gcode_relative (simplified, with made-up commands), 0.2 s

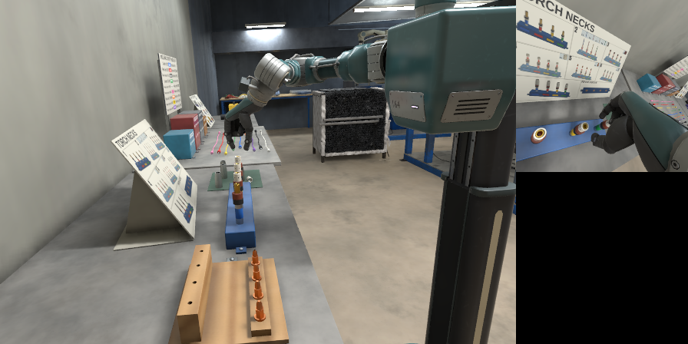R 462 -218 999, 2 0 -100, 80 -60 2, 19, tips 15 24 125, 15 70 125, 7 44 73, -10 40 66, -21 39 60. Base. Camera 471 667 1180, -6 -96 -29, -100 8 -5

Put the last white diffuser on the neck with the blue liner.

G91 G1 X-5.0 Y-35.6 Z-0.2 A-0.2 B0.7 C-17.3 S18.0
